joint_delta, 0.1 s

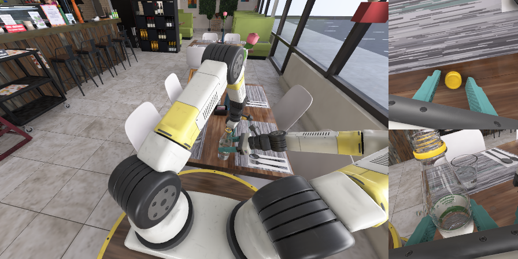R joints 65 71 55 127 -3 15 -107, 492 -29 88, 17 87 -47, 98 -19 0, 59. L joints -27 62 -8 83 -2 40 91, 640 -81 15, 0 0 -100, -92 39 0, 50. Camera -53 15 660, 74 15 -66, 20 -98 0

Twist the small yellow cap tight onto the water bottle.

R500500499500499498500497 L500500500500500501500460
